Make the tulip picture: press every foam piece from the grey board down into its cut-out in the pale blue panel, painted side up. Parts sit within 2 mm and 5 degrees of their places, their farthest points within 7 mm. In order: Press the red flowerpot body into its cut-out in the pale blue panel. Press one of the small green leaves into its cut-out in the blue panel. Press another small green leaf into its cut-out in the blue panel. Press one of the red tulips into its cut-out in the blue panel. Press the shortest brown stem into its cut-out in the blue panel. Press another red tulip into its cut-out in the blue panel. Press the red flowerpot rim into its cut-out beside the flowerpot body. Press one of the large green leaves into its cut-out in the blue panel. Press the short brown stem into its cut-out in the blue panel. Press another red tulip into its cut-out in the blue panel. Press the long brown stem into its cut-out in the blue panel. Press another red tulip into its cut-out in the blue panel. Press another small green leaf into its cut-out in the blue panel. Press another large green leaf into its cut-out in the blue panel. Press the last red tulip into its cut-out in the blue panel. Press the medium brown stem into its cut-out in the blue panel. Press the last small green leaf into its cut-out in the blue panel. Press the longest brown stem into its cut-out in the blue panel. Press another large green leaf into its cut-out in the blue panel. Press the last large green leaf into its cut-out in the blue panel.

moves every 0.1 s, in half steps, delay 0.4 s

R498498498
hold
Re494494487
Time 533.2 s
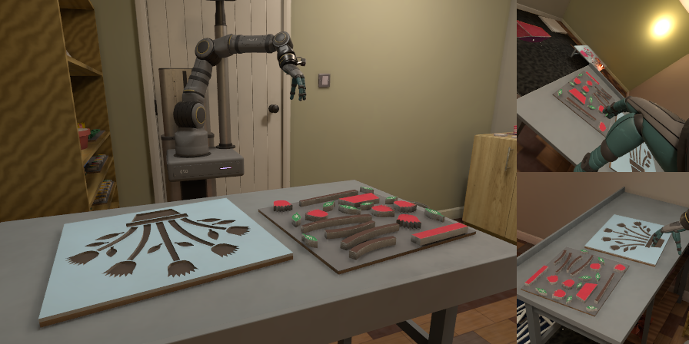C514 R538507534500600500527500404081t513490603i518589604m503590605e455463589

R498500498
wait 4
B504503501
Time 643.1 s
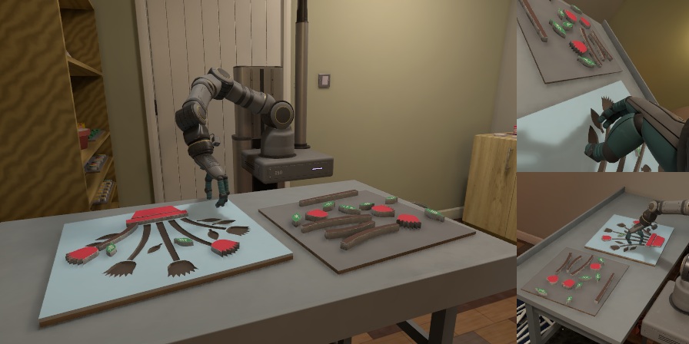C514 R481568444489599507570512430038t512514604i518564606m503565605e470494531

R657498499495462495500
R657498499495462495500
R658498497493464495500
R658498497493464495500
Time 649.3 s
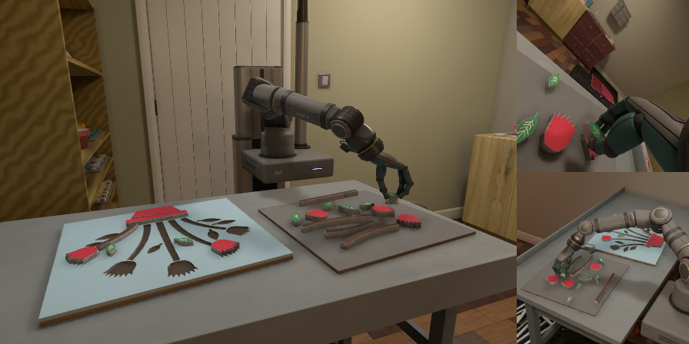C514 R581565440508599487599491493017t513523605i518552605m503553605e500503501

R354500495500542502500
R354500495502544502500
R352500495502544500500
R352500495500544500500
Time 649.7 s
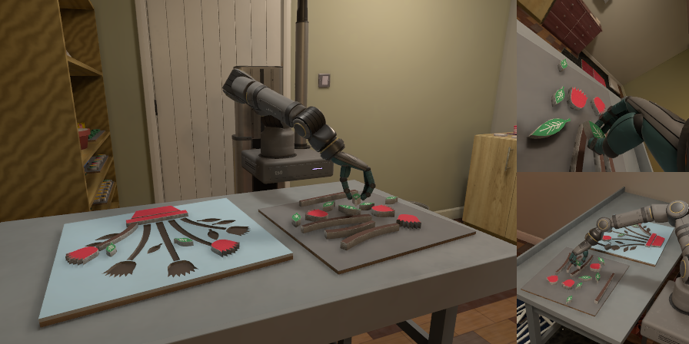C514 R558565439505599485595491471017t513523605i518552605m503553605e487496511

R353500493500542500500
R354500493500542500500
R354500493500542500500
R354500493500544502500
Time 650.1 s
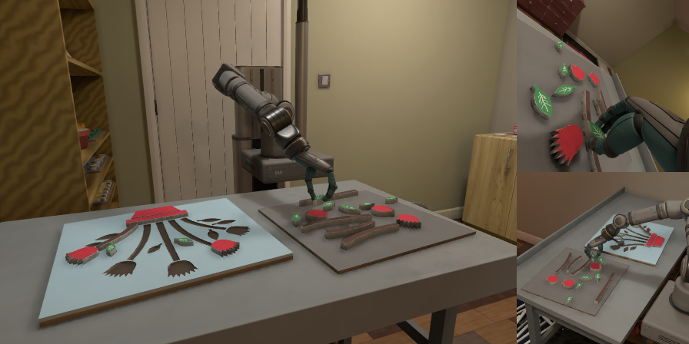C514 R535566438501599485586491449017t513523605i518552605m503553605e479492521

R352502495500544502500
R354506493500542502500
R363518493500540500500
R379530494500538500500
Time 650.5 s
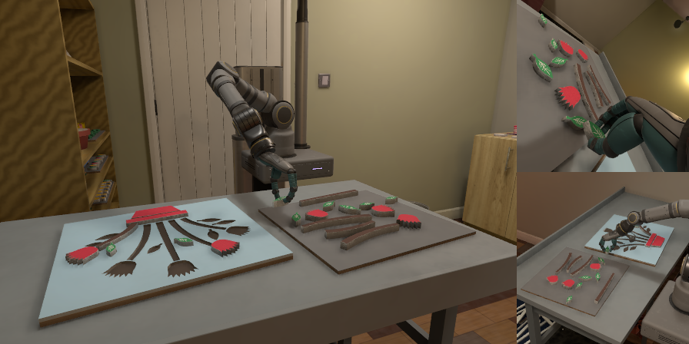C514 R512566437498599485572491431017t513523605i518552605m503553605e474490529

R411538496500528500500
R441540498500518502500
R470530498
hold
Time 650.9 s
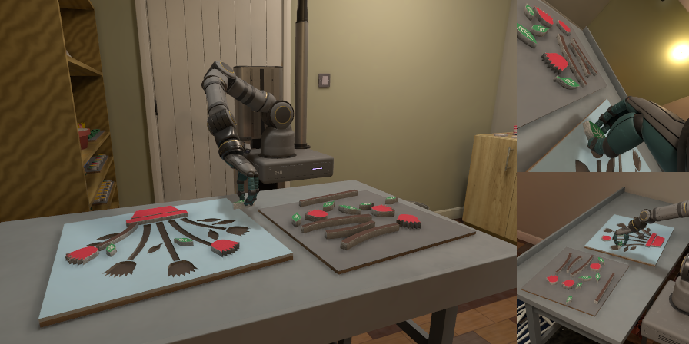C514 R491568436495599486555491417017t513523605i518552605m503553605e471490533

R496506499
hold
hold
hold
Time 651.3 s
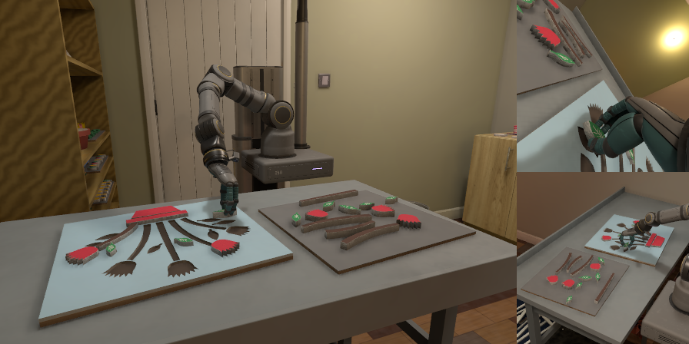C514 R483573436493599486548491413017t513523605i518552605m503553605e470493533

hold
hold
hold
R502500498
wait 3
R500504498
R501508496500502500500
R501514496
R501516496
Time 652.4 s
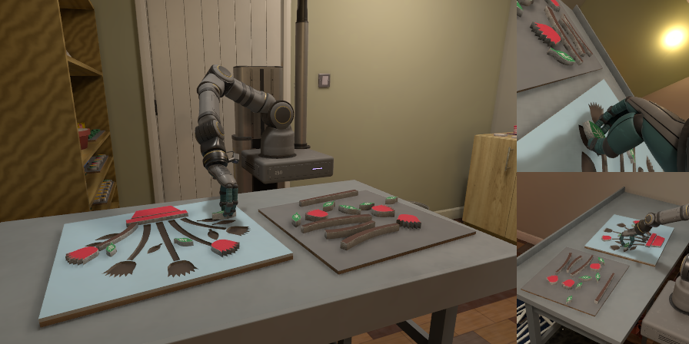C514 R483573436493599486548491413017t513523605i518552605m503553605e470493533

R502514498
R500512498
R500508500
R500506500
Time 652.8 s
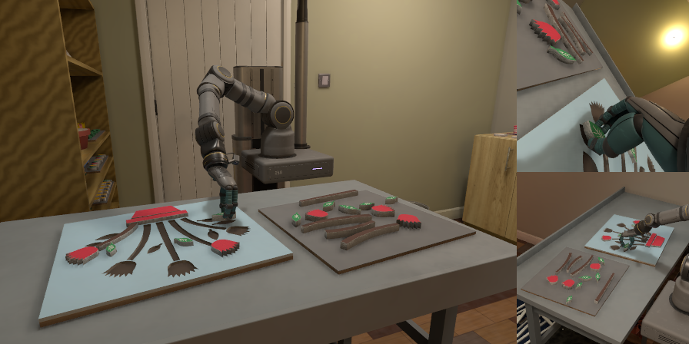C514 R483575435493599486547491412017t513523605i518552605m503553605e470493532

hold
hold
hold
Rt500501500i500499500
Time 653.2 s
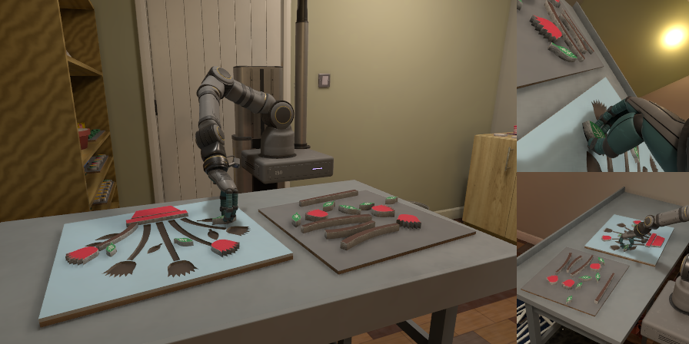C514 R483576435493599486547491412017t513523605i518552605m503553605e470494532

R500500502t500499500i500499500
Ri500501500m500501500
R500498502t500498500i500502500m500502500
R500492500t500497500i500503500m500503500
R500484500t500497500i500503500m500503500
R500478500502500498500m500503500
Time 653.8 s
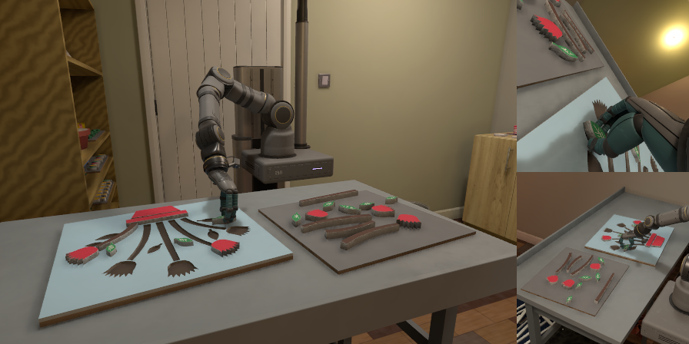C514 R483577435493599486547491412018t513522605i518553606m503553605e470494532

R498476502505500497500i500504500m500503500e498496508
R492480509511500494500e495504507
R485488515518498491500e493510505
R482494519522498490500e492514500
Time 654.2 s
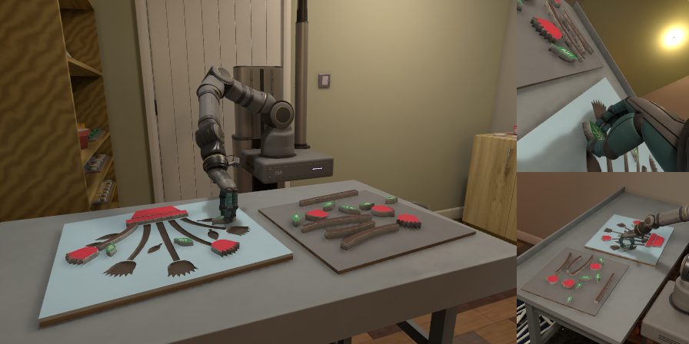C514 R483575436493599486547491412024t513519605i518556606m503557605e470493532

R484500517520498490500e495514497
R489508512514500493500
R495516507
R498520502504500499500
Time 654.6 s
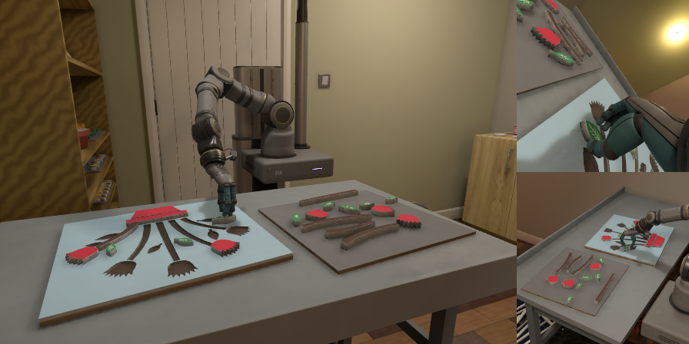C514 R481573438497600494548496412027t513519605i518559606m503559605e469494533

R500520500
R498524500
R496524501m500501501
R496524501
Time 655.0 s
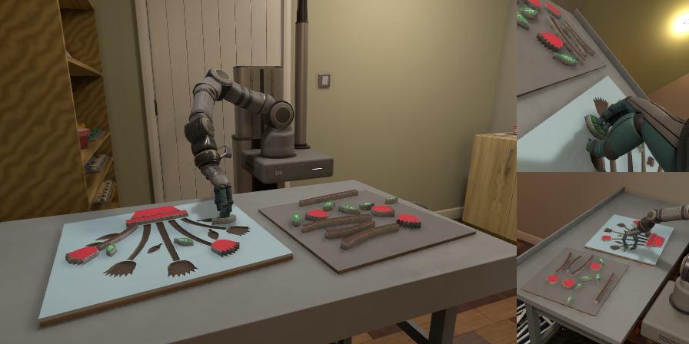C514 R480574439500600500548500412027t513519605i518559605m503559605e468496533

R496518501
R496506499t500501500
R498494498m501501501
R498482498
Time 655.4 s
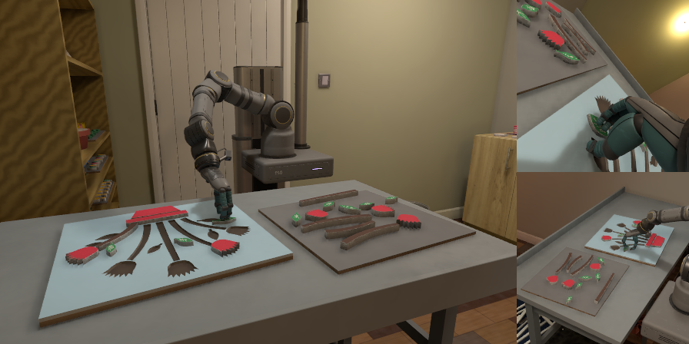C514 R480576439501600500548499412028t513519605i518559605m503559605e468497532

R500468498
R500462498
R502464500m499499499
R500474500
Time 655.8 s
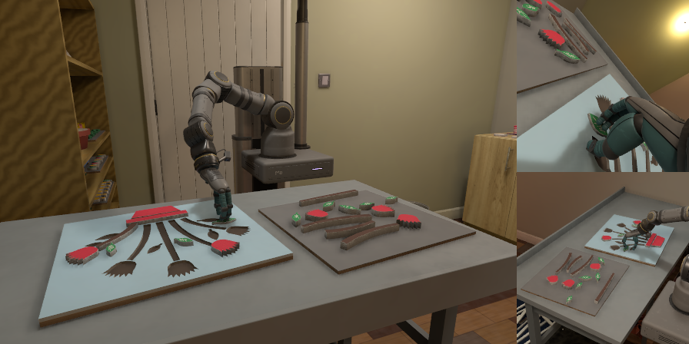C514 R479576439500600500548500412027t513520605i518559605m504560606e468497532

hold
hold
R500498498
hold
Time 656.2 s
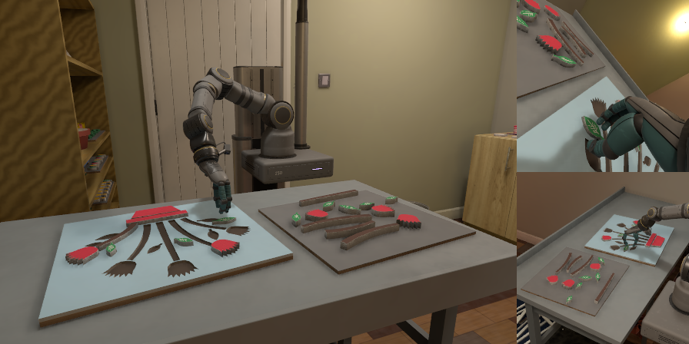C514 R479570439500600501548501412027t513520605i518559606m503559605e469494533

hold
R515500495t500501500i500498500
R535498489500502500500t500504499i500497499m500499500
R567496479500504500500t500502500i500497500m500498500
R598494471500506500500t500502500i500498500m500499500
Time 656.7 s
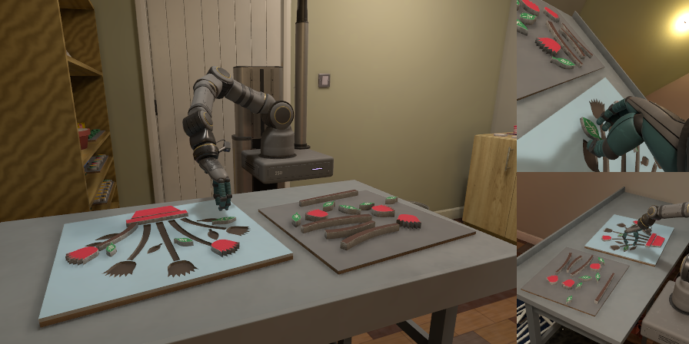C514 R479569439500600501548501412027t513520605i518559606m503559605e469494533

R624494464500506500500t500502500
R641494459498508500500t500501500
R649494456498508500500t500502500i500498500m500499500
R652492455498508500500t500499500i499500500
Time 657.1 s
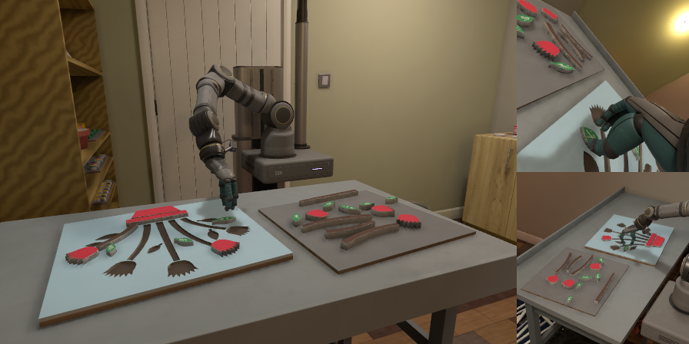C514 R487569437500600501546501411022t513522604i518556605m503558605e473491530

R652492455500508500500t500499500i500501500
R652492455500508500500i500501500m500499500
R652494455500508500500
R650498455498508500500
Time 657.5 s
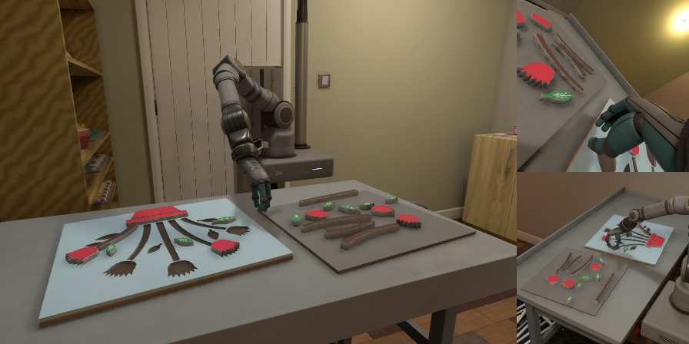C514 R510568430500600500543500410020t513524604i518555605m503557605e484485521

R643508457498508500500
R632520461498508500500
R606530470
R574530478
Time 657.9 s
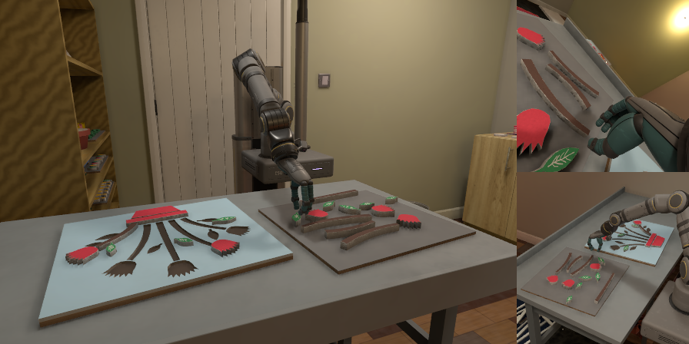C514 R533568423500600501539501408021t513523604i518556605m503556605e501483512

R541522488
R520512494
hold
hold
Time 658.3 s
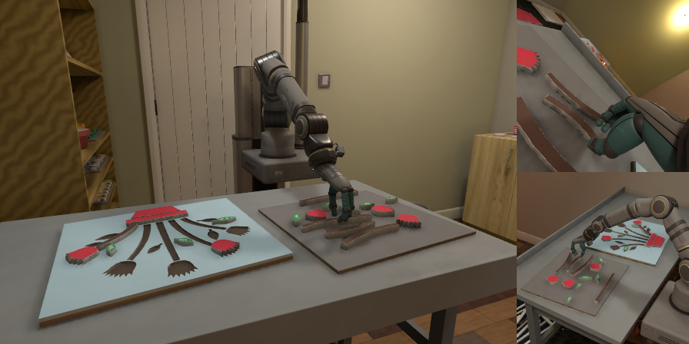C514 R551571418500600500535500406021t513523604i518556605m503556605e515486505

hold
hold
hold
hold
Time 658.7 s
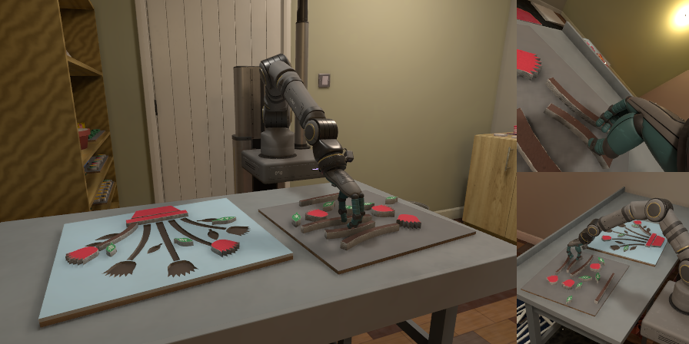C514 R553573417500600500535500406021t513523604i518556605m503556605e518487504

hold
R498498500
hold
hold
R498500500
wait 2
R500500502500502500500
R500502502
R500506502502502502500
R498512502
R498518502
R498520502500500500500
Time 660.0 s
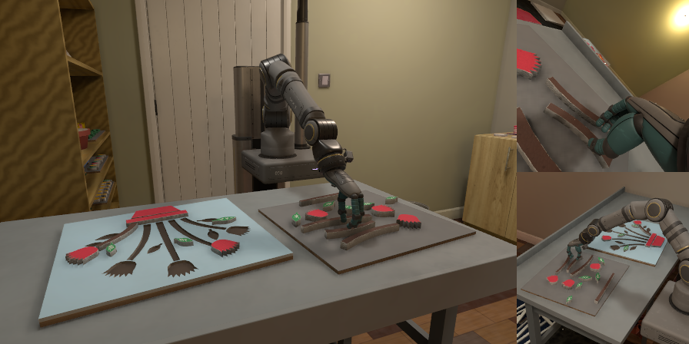C514 R553573417500600500535500406021t513523604i518556605m503556605e518487505

R500520500
R500516500
R500512500
hold
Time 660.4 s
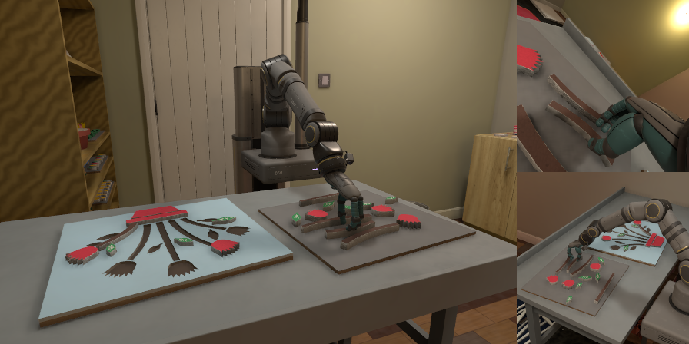C514 R553575417499600500534501406021t513523604i518556605m503556605e518488504

hold
hold
hold
R500502500t500502500i500497500m500498500
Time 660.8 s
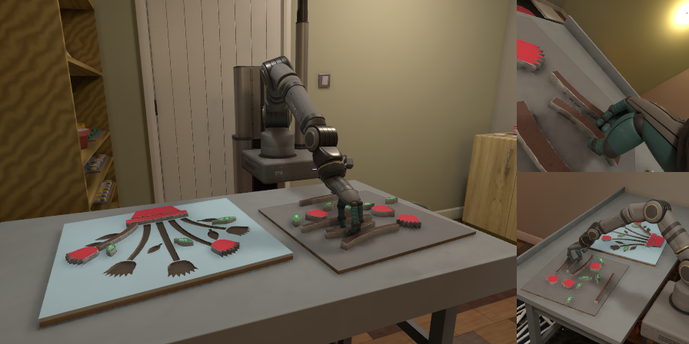C514 R553578417500600500535500406021t513523604i518556605m503556605e519489503

R500504500t500504500i500495500m500496500
Rt500504500i500495500m500496500
Rt500504500i500496500m500496500
Rt500501500i500499500m501500500
Rt500502499i500498499
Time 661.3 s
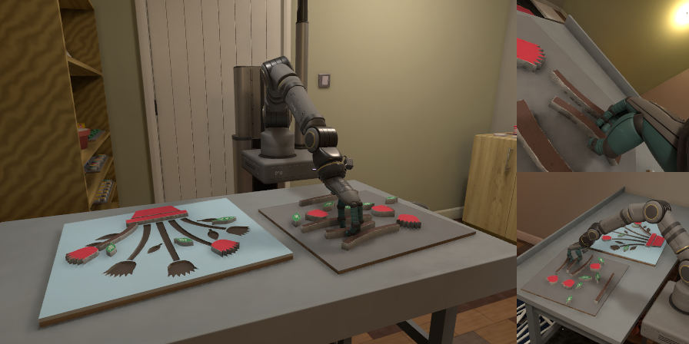C514 R553578417500600500535500406019t513523604i518555605m503555605e519489503

Rt500503499i500497499m500499500
hold
Rt500502500i500498500
hold
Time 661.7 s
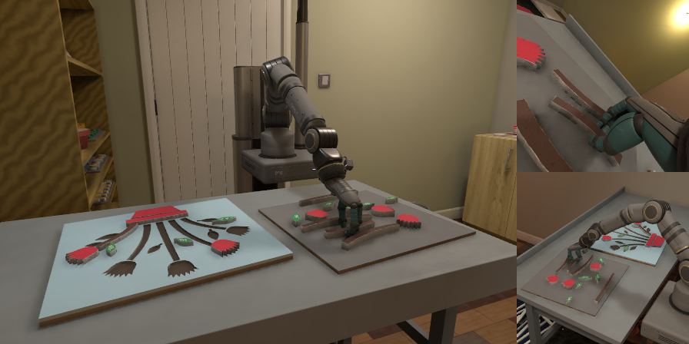C514 R553578417500600500535500406013t513526604i518551606m504552605e519489503

R500496500
R500484500t500503499
R496466501500502500500
R475442503500510500500e485466524
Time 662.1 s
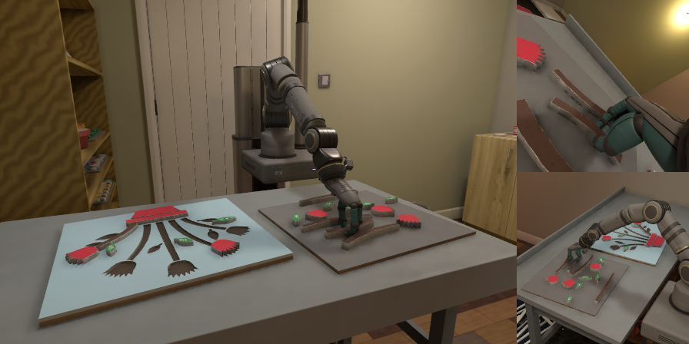C514 R553578417500600500535500406012t513527604i518550605m503551605e519489503

R447428510500520500500
R409434515500532500500
R380454521500540500500
R358476525500544500500
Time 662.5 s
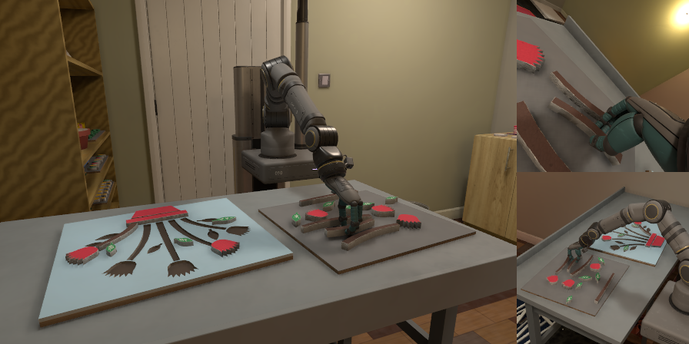C514 R553575417500600500534500406011t513527604i518550606m503551605e518487505

R350488527500546500500
R345494528500546500500
R345498528500548500500
R345498528500548500500
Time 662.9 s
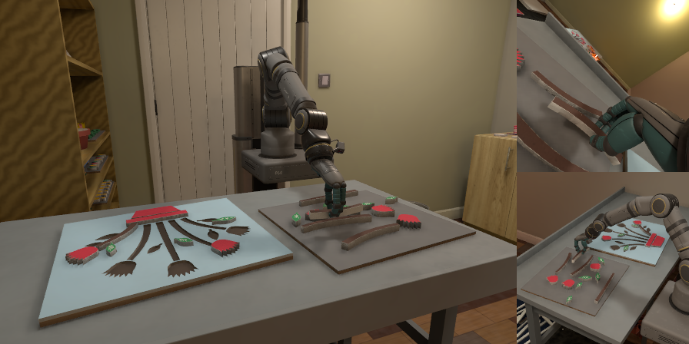C514 R539566420500600500518500402011t513527604i518550606m503551605e515479511

R345500528500548500500
R345500528502546500500
R345500528502546500500
R345500528500546500500
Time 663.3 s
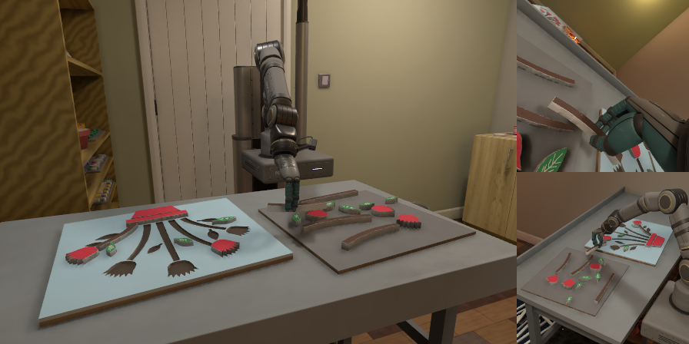C514 R516565424500600500493500400011t513527604i518550606m503551605e512475516

R348504527500546502500
R356518526500544502500
R371532523500542500500
R405542518500532500500
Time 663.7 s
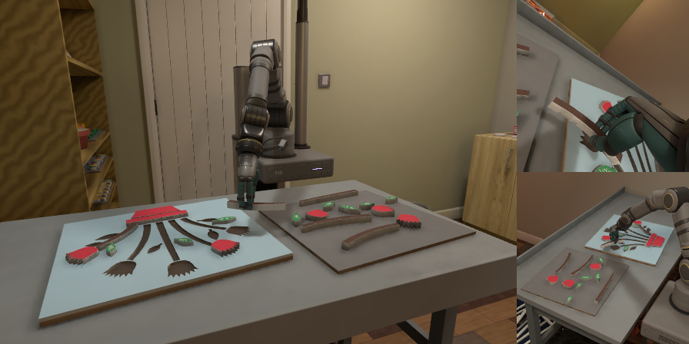C514 R492566428501600500468501405011t513527604i518550606m503551605e508474518

R438542512500520500500
R470530506500510502500
R487518502
hold
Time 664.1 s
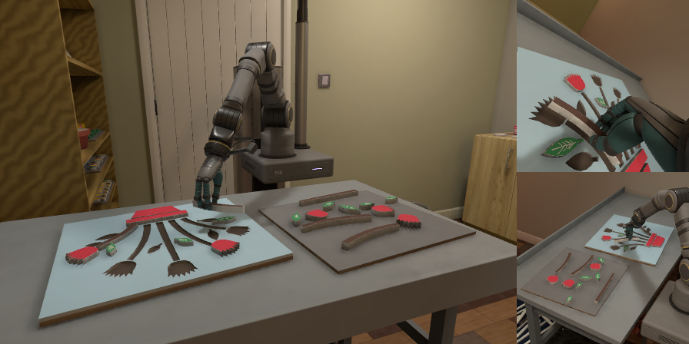C514 R469568432501600500447500415011t513527604i518550606m503551605e505478515

hold
hold
hold
hold
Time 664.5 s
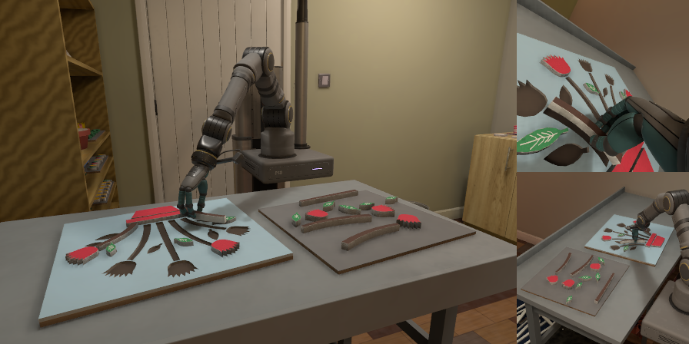C514 R464573433500600500442500419011t513527604i518550606m503551605e505480513

hold
R500504500
R500510500500498500500
R500514500
R500516500
R500516500
R500514500
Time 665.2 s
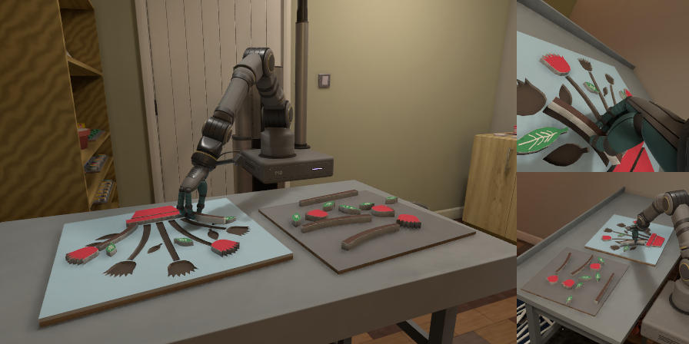C514 R464574433500600500442500419011t513527604i518550606m503551605e505480513

hold
R500504500
hold
hold
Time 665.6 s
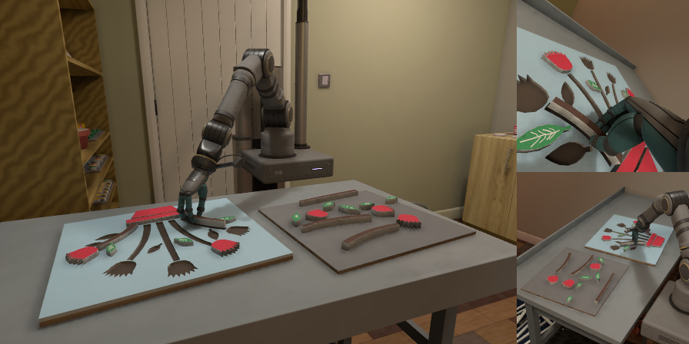C514 R464576433500600500442500418011t513527604i518550606m503551605e504481512

hold
hold
Rt500501500
Ri500499500
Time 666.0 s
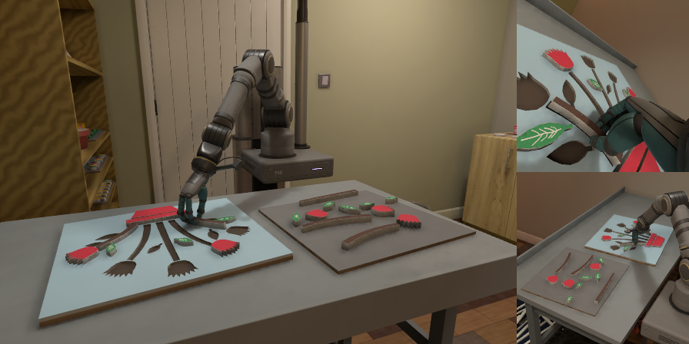C514 R464577433500600500442500418011t513528604i518550606m503551605e504482512

Rt500499500i500501500m500501500
Rt500499500i500502500m500502500
Rt500498500i500503500m500503500
Rt500498500
hold
Ri500502500
hold
R502498500
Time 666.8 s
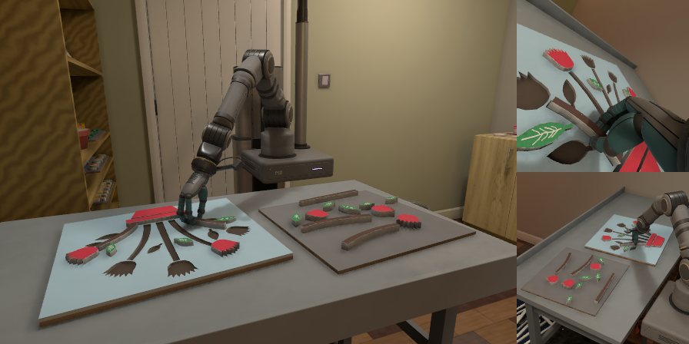C514 R464577433500600500442500418017t512525604i518553606m503554605e504482511

R502496500
R502490500
R500482500
R502476500
R504474501
R515480505
R525486509
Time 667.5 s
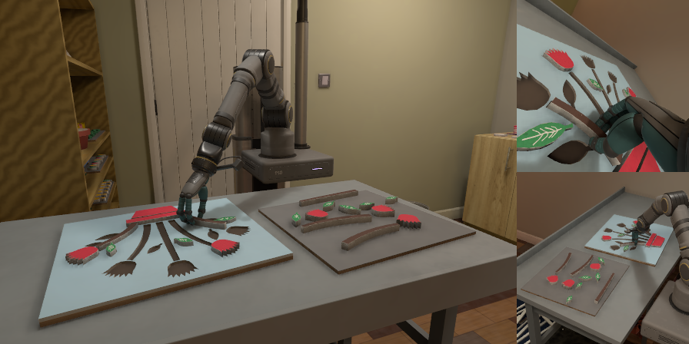C514 R464576434500600500442500418017t512525604i518555606m503554605e504481512

R528494512
R526500511
R519508508
R511516504
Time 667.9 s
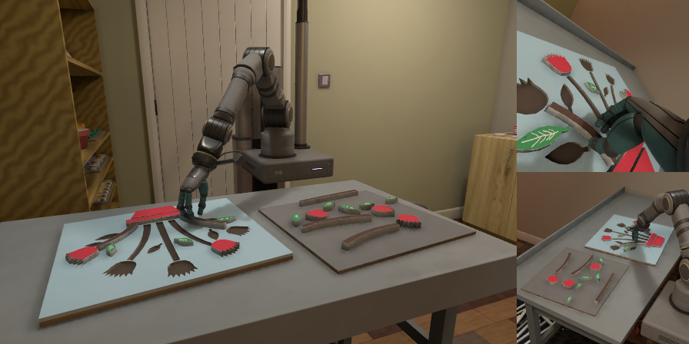C514 R465573434500600500442500418017t512525604i518555606m503554605e506479514

R506520501
R502520500
R500522502
R502524502
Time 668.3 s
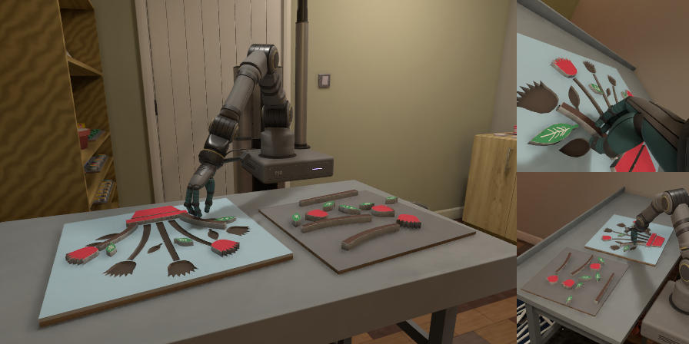C514 R469573436500600500442500418017t512525604i518555606m503554605e509478514

R502522502
hold
R500508502504500499500m500501501
R500496500i500501500
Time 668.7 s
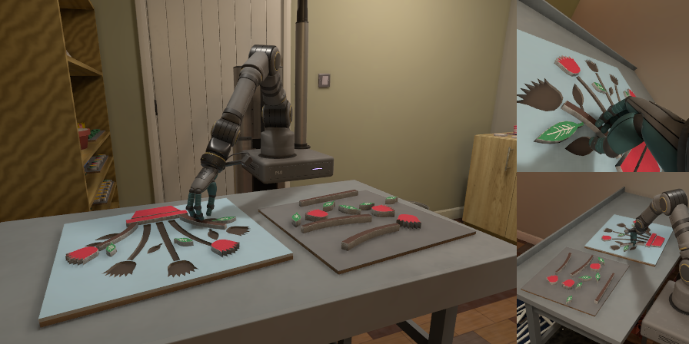C514 R469575435500600499442499418017t512525604i518554605m503554605e509479513

R500482500
R500470500
R500460500
R500462500
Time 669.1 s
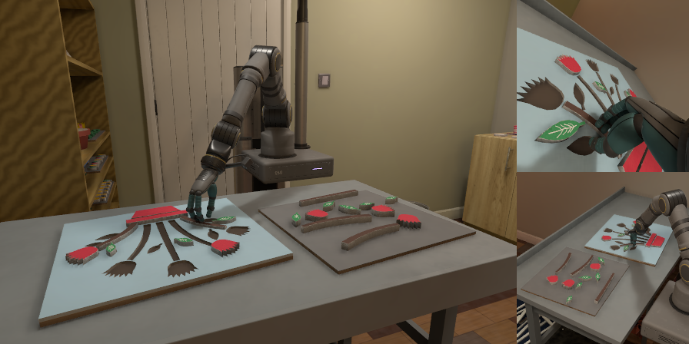C514 R469576436500600499442499418017t512525604i518554605m503554605e509479512

R498474500
hold
hold
hold
